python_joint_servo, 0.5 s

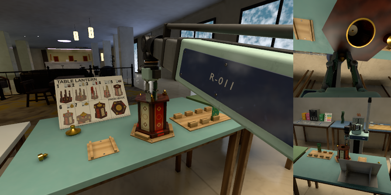R joints 6 103 67 67 0 -103 -16, 625 -66 203, 0 0 -100, 16 -99 1, 24. Torso joints 663. Camera 102 209 365, 87 -42 -26, -43 -90 -2
arm.servo_j([0.112, 1.806, 0.067, 0.067, -0.005, -1.803, -0.277])
arm.gripper.move(0.024)
torso.move(0.663)

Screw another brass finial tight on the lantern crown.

arm.servo_j([0.113, 1.805, 0.067, 0.067, -0.004, -1.808, 0.911])
arm.gripper.move(0.013)
